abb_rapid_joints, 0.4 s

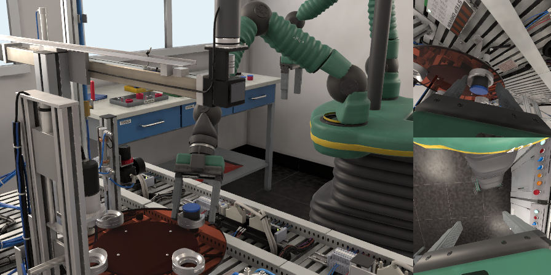R joints -9 1 5 127 0 52 14, 361 -123 212, 0 0 -100, 0 100 0, 110. L joints 24 51 -39 108 -32 12 96, 240 698 80, -24 59 -77, -93 -38 0, 75. Torso joints 680. Base. Camera -318 1508 569, 52 -80 -29, -84 -54 0
T_ROB_R: MoveAbsJ [-9.2,1.4,4.5,127.1,-0.2,51.6,13.8], vmax, fine, tool0;
T_ROB_R: g_MoveTo 110.0;
T_ROB_L: MoveAbsJ [24.2,50.7,-39.2,107.9,-32.1,11.9,96.4], vmax, fine, tool0;
T_ROB_L: g_MoveTo 74.8;
Set_torso [679.5];
Set_base [0.0,0.0,0.0];

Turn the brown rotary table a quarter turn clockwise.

T_ROB_R: MoveAbsJ [-9.3,1.2,4.6,127.2,-0.2,51.6,14.0], vmax, fine, tool0;
T_ROB_L: MoveAbsJ [28.8,51.4,-46.7,116.2,-40.5,-11.8,87.2], vmax, fine, tool0;
T_ROB_L: g_MoveTo 73.3;
Set_base [0.2,-0.1,0.0];
